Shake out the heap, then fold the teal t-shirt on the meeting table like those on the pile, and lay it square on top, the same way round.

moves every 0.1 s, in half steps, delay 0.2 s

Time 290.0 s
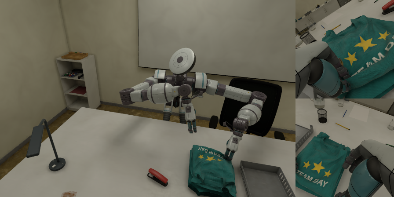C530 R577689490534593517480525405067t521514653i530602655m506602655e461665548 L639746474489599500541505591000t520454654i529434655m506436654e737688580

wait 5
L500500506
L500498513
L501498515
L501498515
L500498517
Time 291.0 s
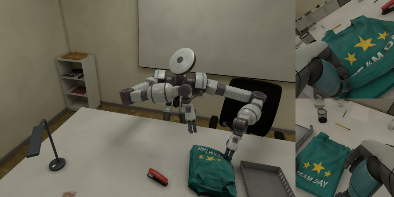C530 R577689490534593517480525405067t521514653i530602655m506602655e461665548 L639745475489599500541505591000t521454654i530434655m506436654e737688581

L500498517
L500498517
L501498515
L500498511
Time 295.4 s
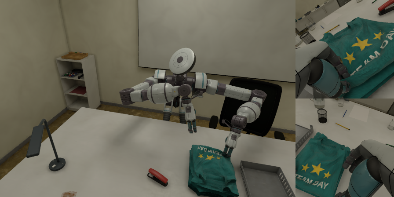C530 R577689490534593517480525405067t521514653i530602655m506602655e461665548 L639744480489599500541505591005t521454653i530429655m506429655e739686585

L501498503t500503500i501498500m500498500
Lt500505500i501496501m500495500
L501500503t500502500i500498501m500497500
L501500503t500505500i500495501m500494500
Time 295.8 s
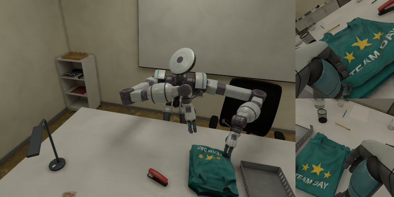C530 R577689490534593517480525405067t521514653i530602655m506602655e461665548 L640744481489599500541505591014t522459653i529424653m506426654e739686586

Lt500501500i500499500m500498500
L501498503t500504500i500496500m500496500
Lt500502500i500499500m500499500
L501498503t500505500i500495500m500496500
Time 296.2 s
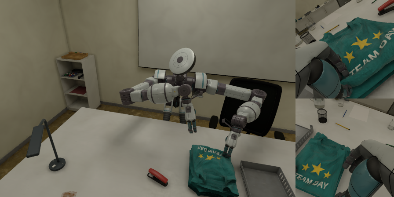C530 R577689490534593517480525405067t521514653i530602655m506602655e461665548 L640744482489599500541505591022t522463653i530421655m506420654e739686586

L501500503t500502500i500499500m500499500
L501500503t500504500i500496500m500496500
L499500502t500505500i500495500m500494500
hold
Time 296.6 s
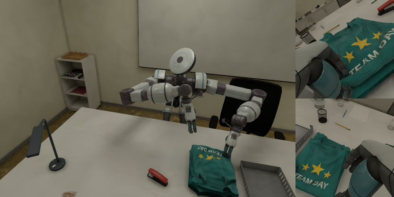C530 R577689490534593517480525405067t521514653i530602655m506602655e461665548 L640744482489599500541505591029t521467653i530418655m506418654e740685587

Li500497500m500497500
hold
hold
hold
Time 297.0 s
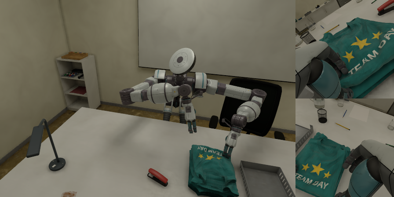C530 R577689490534593517480525405067t521514653i530602655m506602655e461665548 L640744482489599500541505591039t521472653i530412655m506412654e740685587

L500488500t500501500i500499500
L500474500m500499500
L502458501
L502448501t500501500i500499500
L503444499502498501500
L501444496504498499500
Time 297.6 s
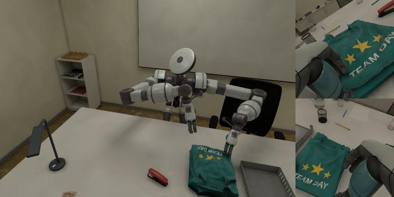C530 R577689490534593517480525405067t521514653i530602655m506602655e461665548 L640739482489599500541505591041t521472653i530412655m506411654e740685587

L503444491511498500500
L504444482515498501500
L505446474516496502500
L504448470516496502500
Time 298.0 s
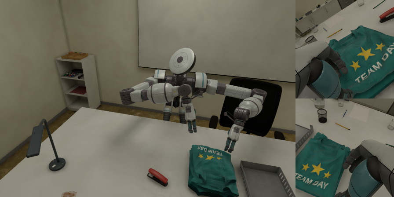C530 R578689490534593517480525405067t521514653i530602655m506602655e461665548 L641727482489599503540502592042t521473653i530411655m506411654e739683585

L503450467517496500500
L502452465517496500500e474494448
L501456462516496502500
L501458460516494502500
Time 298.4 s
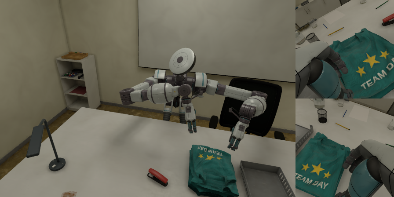C530 R578689490534593517480525405067t521514653i530602655m506602655e461665548 L642717476487598514538491592042t521473653i530411655m506411654e735684576

L500464458516494502500
L499468455516494503500
L499470449514494503500
L500472447514496503500
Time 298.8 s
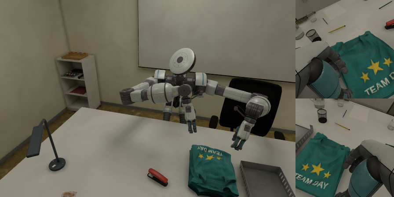C530 R577689490534593517480525405067t521514653i530602655m506602655e461665548 L642708469485595526535481592042t521473653i530411655m506411654e728683565

L499478455512496502500
L499486468508496501500
L500494483
hold
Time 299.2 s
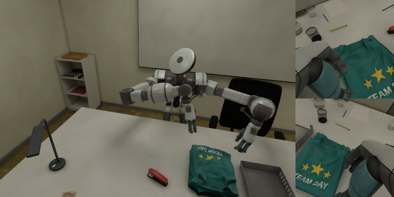C530 R577689490534593517480525405067t521514653i530602655m506602655e461665548 L642702459482592535532472590042t521473653i530411655m506411654e720682554

hold
hold
R499504485 L496502492
R501510468502500501500t500502500i500498500m500498500 L491502482
